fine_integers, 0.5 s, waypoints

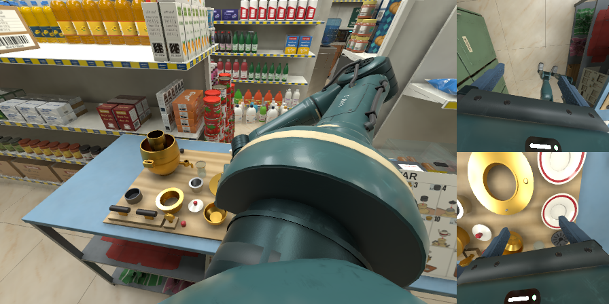R 216 -456 894, 4 -9 -100, -91 -42 0, 100. L 452 369 1133, 0 0 -100, 0 -100 0, 110. Base. Head -63 38. Camera 69 -77 1389, 36 -70 -62, -89 -46 0
21615,-45567,89418,26047,-16568,1209,9999,45222,36930,113321,-31408,-11,-1,11000,0,0,0,-10978,6629

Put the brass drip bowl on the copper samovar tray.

26741,-36598,87602,27568,-15001,31,9999,45234,36963,113311,-31414,-11,-2,11000,6,-3,2,-10957,6629
